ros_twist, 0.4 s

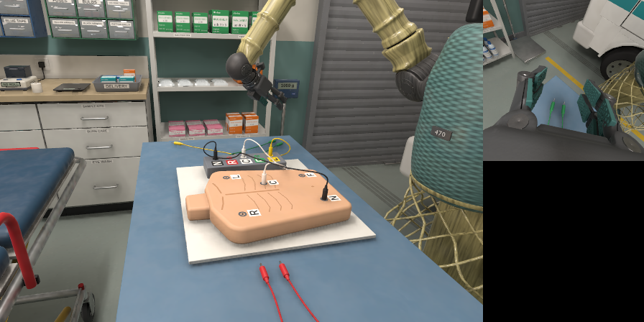R 492 -479 174, -74 -32 -59, -40 92 0, 68. Base. Camera 1009 590 435, -32 -86 -40, -94 33 3

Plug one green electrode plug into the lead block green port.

twist: {linear: {x: 0.059, y: 0.008, z: -0.166}, angular: {x: -0.22, y: 0.51, z: -0.05}}
gripper: {position: 0.047}
cmd_vel: {linear: {x: 0.000, y: 0.000}, angular: {z: 0.000}}
